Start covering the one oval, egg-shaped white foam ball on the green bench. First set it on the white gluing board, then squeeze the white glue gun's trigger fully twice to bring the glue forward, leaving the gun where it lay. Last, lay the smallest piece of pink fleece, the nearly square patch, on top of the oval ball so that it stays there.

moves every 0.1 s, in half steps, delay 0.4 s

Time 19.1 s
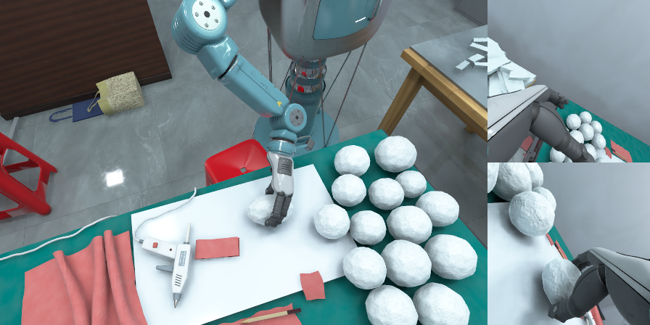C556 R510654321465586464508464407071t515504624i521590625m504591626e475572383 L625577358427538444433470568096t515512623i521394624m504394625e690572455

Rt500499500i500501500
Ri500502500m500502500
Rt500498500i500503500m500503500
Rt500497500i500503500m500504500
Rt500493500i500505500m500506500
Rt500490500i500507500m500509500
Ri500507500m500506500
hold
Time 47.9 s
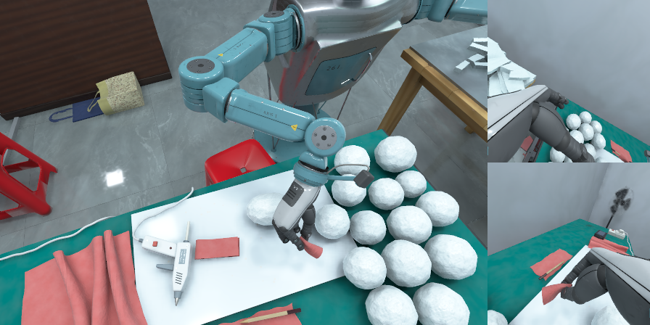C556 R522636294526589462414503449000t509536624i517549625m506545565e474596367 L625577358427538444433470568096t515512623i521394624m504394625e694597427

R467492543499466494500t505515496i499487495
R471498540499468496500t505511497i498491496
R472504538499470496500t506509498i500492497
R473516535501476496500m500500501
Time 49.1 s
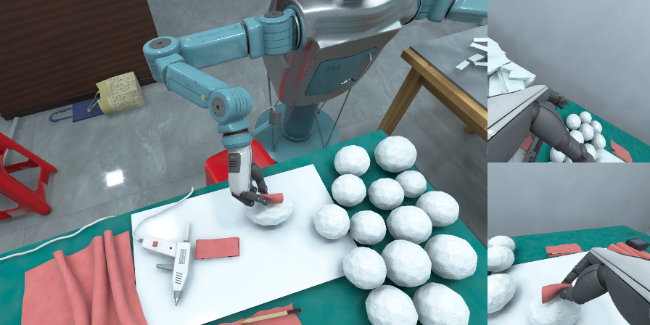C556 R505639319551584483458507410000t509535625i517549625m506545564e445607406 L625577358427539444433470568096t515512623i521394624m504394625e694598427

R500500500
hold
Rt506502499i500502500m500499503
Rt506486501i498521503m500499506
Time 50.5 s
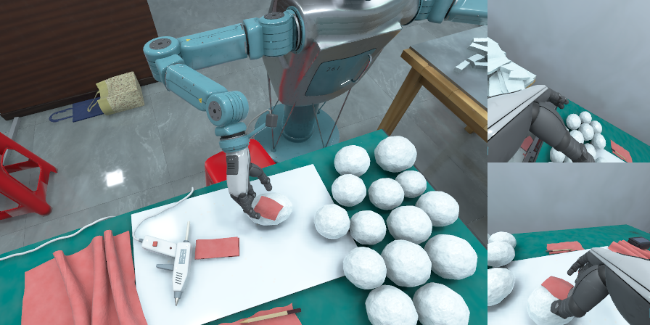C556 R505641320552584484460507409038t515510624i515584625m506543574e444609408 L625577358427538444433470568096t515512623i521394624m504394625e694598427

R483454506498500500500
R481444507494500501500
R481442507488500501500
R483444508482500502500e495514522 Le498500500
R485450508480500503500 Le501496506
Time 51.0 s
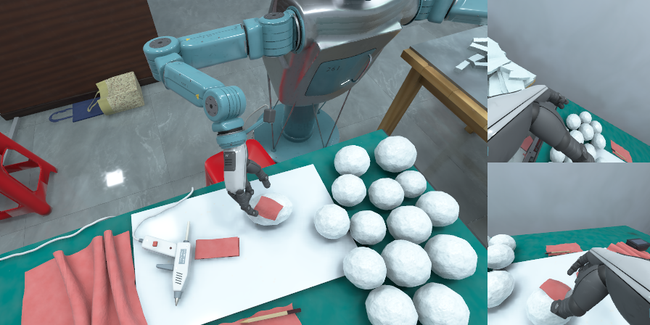C556 R503637320552584484459507409038t515510624i515584625m506544574e444608409 L625577358427538444433470568096t515512623i521394624m504394625e694598427

R487456507482500502500
R489466505486500501500
R491474504488500501500
R495484503
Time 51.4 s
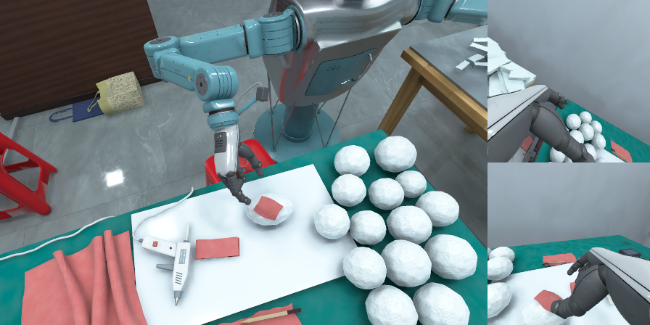C556 R499625322550583475459497409038t515510624i515584625m506544574e444610412 L625577358427538444433470568096t515512623i521394624m504394625e694598427

hold
hold
hold
hold
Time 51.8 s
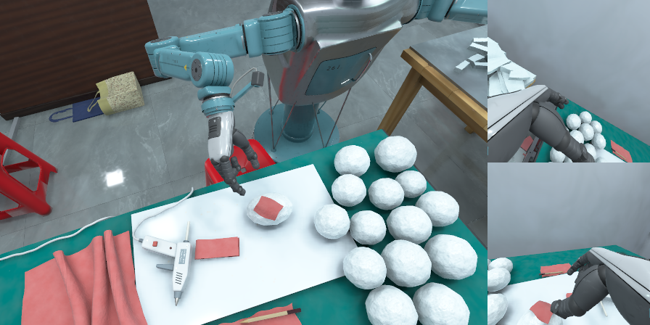C556 R497618323549580467459487409038t515510624i515584625m506544574e443611416 L625577358427539444433470568096t515512623i521394624m504394625e694597427

hold
hold
hold
hold
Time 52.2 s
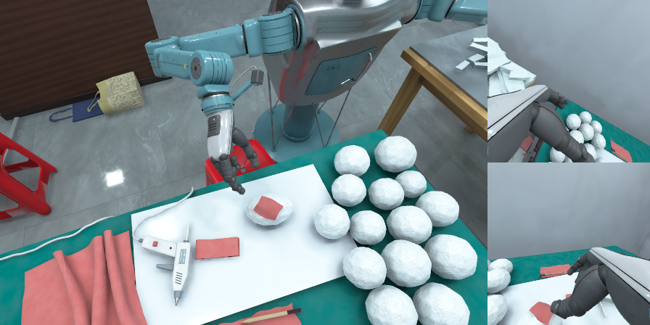C556 R497618323550580467459487409038t515510624i515584625m506544574e443612416 L625577358427538444433470568096t515512623i521394624m504394625e694597427

hold
hold
hold
hold
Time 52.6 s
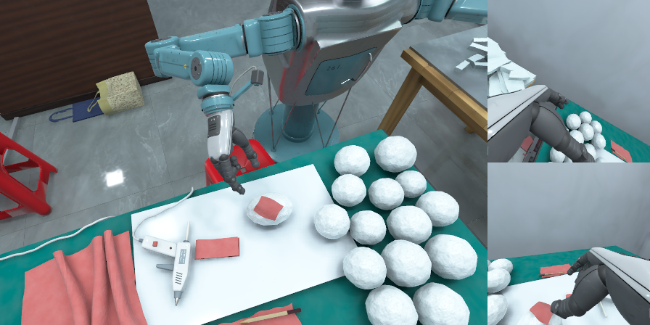C556 R497618323550580467459487409038t515510624i515584625m506544574e443612416 L625577358427538444433470568096t515512623i521394624m504394625e694597427

done
